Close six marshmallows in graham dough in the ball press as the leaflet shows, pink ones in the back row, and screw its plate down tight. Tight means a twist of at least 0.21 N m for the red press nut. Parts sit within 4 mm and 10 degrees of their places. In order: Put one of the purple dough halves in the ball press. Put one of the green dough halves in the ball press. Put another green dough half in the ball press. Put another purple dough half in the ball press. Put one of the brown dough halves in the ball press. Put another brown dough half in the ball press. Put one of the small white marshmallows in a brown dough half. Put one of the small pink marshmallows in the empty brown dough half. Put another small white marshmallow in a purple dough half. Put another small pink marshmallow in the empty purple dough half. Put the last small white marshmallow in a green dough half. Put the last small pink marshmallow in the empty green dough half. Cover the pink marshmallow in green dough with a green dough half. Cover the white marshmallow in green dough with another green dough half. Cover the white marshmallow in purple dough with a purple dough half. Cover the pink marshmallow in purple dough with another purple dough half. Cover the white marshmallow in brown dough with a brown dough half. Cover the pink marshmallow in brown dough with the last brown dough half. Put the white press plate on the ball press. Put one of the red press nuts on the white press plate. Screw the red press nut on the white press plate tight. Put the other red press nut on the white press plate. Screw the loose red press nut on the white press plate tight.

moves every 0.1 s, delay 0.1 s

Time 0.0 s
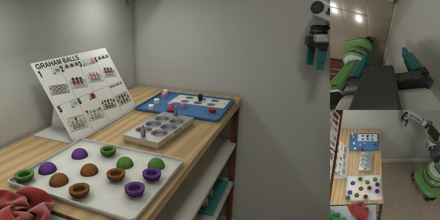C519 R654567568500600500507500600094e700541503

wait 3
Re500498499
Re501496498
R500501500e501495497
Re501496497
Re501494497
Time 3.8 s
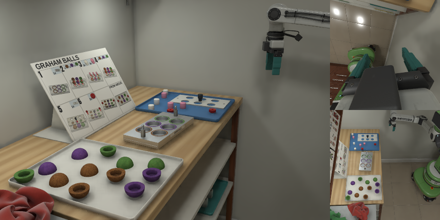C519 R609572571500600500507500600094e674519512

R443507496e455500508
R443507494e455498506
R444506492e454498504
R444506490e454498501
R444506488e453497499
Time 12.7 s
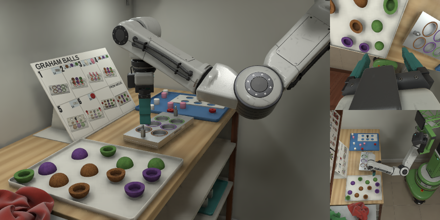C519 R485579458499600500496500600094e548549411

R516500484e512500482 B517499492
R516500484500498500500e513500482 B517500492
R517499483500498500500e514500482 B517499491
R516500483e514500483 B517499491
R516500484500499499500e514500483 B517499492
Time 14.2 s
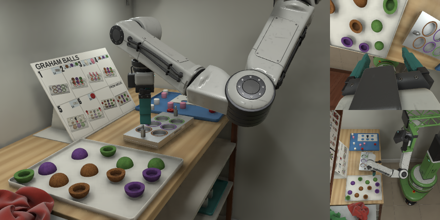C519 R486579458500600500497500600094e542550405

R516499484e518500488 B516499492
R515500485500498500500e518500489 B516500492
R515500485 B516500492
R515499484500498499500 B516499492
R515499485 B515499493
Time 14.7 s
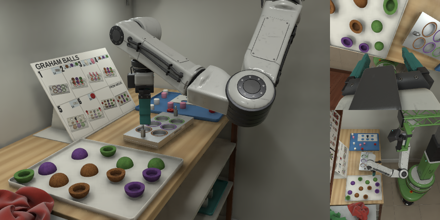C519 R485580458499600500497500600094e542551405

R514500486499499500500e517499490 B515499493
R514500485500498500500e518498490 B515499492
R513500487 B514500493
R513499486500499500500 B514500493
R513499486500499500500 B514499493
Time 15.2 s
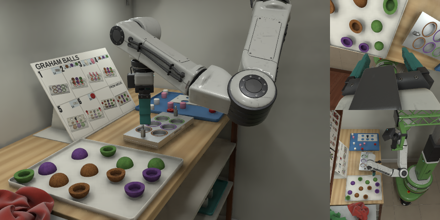C519 R485580458500600500497500600094e543551407

R513500488500498499500 B513499494
R513500488 B513499494
R511500488500499500500 B513500494
R510500489499499500500 B512500494
R511499488500499500500 B511499494
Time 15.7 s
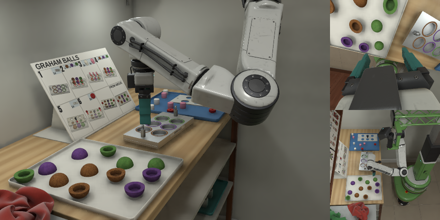C519 R485580458500600500497500600094e545551410

R511499489500499500500 B511499495
R510500490500498500500 B511500495
R509500490 B510500495
R509500491 B509499495
R509500492500499500500 B509499495
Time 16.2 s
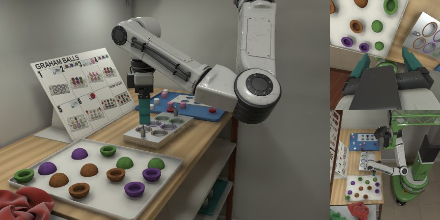C519 R485579458500600500496500600094e547551412

R508500492 B509500496
R507499492 B508500496
R507499493 B507500496
R507500494500499500500 B507500497
R506500493 B506500497
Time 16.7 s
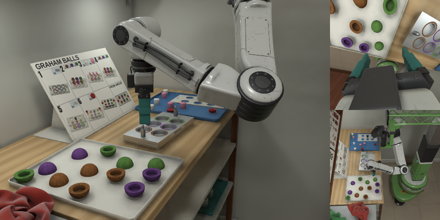C519 R485579459500600500497500600094e549551414

R505500494 B505499497
R505499495 B505499498
R504499496500499499500 B505500498
R504500496 B504500498
R503500497 B503500498
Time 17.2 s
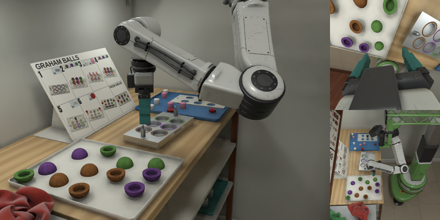C519 R485579458500600500497500600094e550550416

R503499498e504496497 B503500499
R502500498 B502500499
hold
R501500499
hold
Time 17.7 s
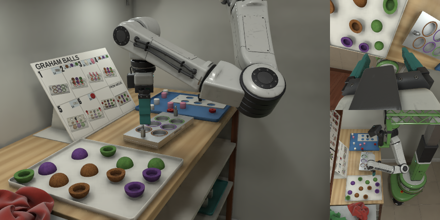C519 R485580458500600500497500600094e550549416

hold
hold
R501498495500500500472e503494495
R503498489e507487490
R505506478500497500500e518480485
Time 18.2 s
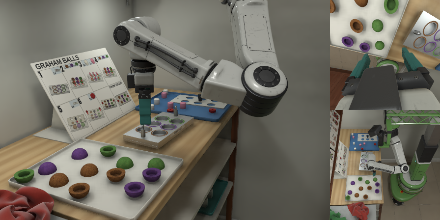C519 R486579457500600500497500600094e551548415

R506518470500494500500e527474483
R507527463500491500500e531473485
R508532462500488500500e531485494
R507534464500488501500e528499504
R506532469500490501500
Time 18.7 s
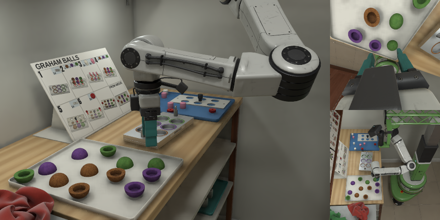C519 R489591440501600500482500598066e564537408

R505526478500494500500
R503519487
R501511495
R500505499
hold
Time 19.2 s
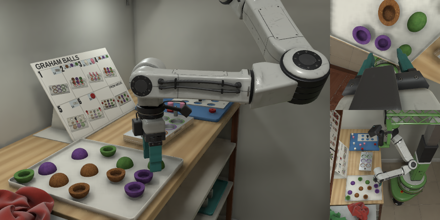C519 R490602431500600500475500597066e571540411

hold
hold
R497499499
R494499498
R492500498
R492500498
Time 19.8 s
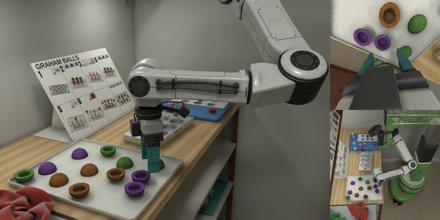C519 R489602431500600500475500597066e570540411

R495500499
hold
hold
R497501499500492500500
R494502497500485500500
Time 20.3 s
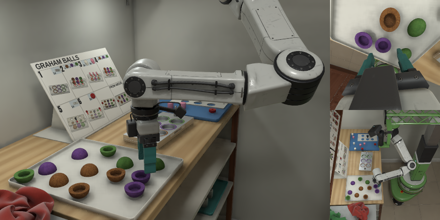C519 R487603430500600500474500596066e567540411

R493504497499481500500
R494505497499480500500
R495506497500480500500
R496507498500481501500
R498512499500488500500
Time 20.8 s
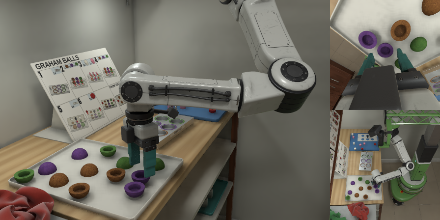C519 R484605429500600500442500581066e565546414

R499514499500495500479
R500510500
R500505500
hold
hold
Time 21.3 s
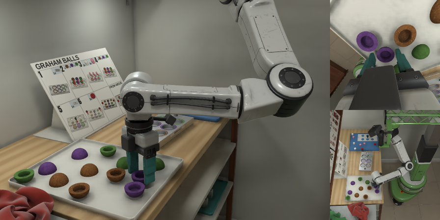C519 R483610429500600500436500577054e565549417

hold
hold
R501499500500500500495
hold
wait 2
R500493502
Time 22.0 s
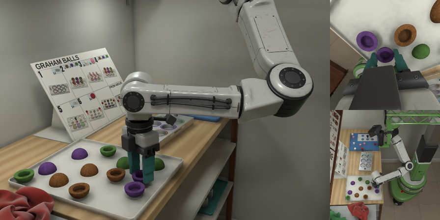C519 R483610429500600500436500577049e566549417

R500484507
R501477520
R501475533
R502476545500504500500e486493492
R502479552500508500500e478486486
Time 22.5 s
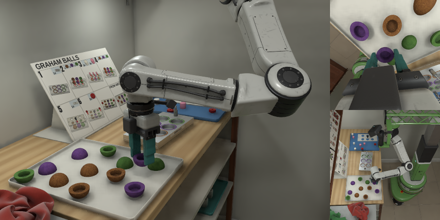C519 R484600439500600500436500577049e564549417

R503483555500510500500e469482484
R503486556500511499500e464488489
R503488557501513499500e456489493
R503490558501513500500e449488496
R503493557500513500500e444492503
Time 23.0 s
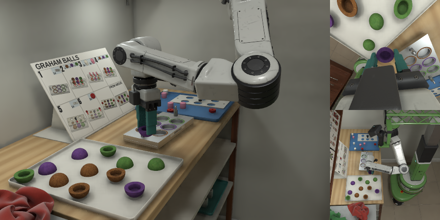C519 R486592468500600499453501588049e547542411

R503495558500513500500e440496510
R502498558501512500500e439499519
R502501557501510500500e439499526
R503505557501507500500e443504534
R503510556e454513541
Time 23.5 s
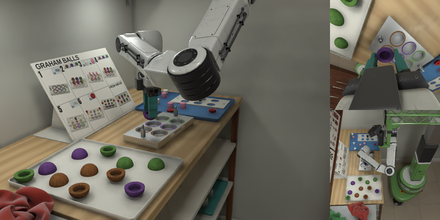C519 R488591499500600499472501596049e515540418

R503518551
R502524542
R501525526
R501521512
R500513503
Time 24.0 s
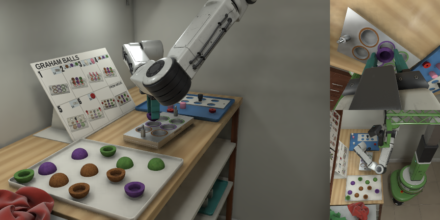C519 R489602520500600500474500596049e501549438

R500506500
hold
hold
hold
R500505500
R500510501
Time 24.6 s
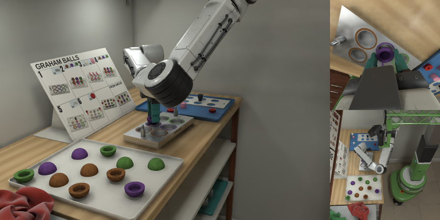C519 R489604520500600500474500596049e502550438

R500509501
R499505500
hold
hold
hold
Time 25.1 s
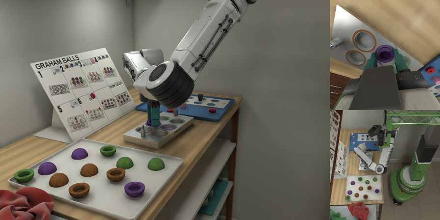C519 R489608520500600500474500596049e502551438

R501499500500501500514
R501499500500501500509
R500500500500500500500
hold
hold
hold
